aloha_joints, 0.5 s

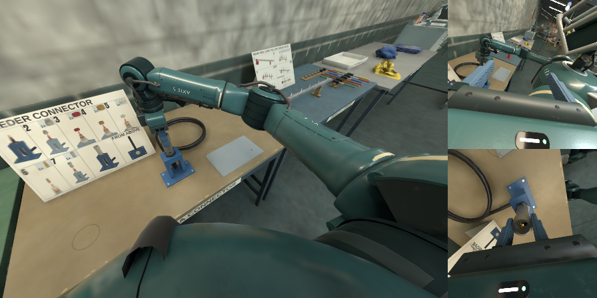R joints 83 2 -74 65 -104 101 147, 521 29 203, 1 0 -100, -100 -7 -1, 35. L joints 21 49 73 141 -37 88 19, 168 252 498, 45 -89 -7, -89 -45 9, 110. Torso joints 437. Base. Head -21 47. Camera 104 -28 545, 64 -24 -73, -35 -94 0
[0.364, 0.858, 1.273, 2.458, -0.639, 1.544, 0.330, 1.00, 1.444, 0.034, -1.291, 1.137, -1.811, 1.759, 2.559, 0.32, 0.437, 0.000, 0.000, 0.000, -0.359, 0.812]

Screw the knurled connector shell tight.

[0.364, 0.858, 1.272, 2.458, -0.640, 1.543, 0.330, 1.00, 1.441, 0.034, -1.290, 1.137, -1.813, 1.758, 2.596, 0.00, 0.437, 0.000, 0.000, 0.000, -0.358, 0.812]
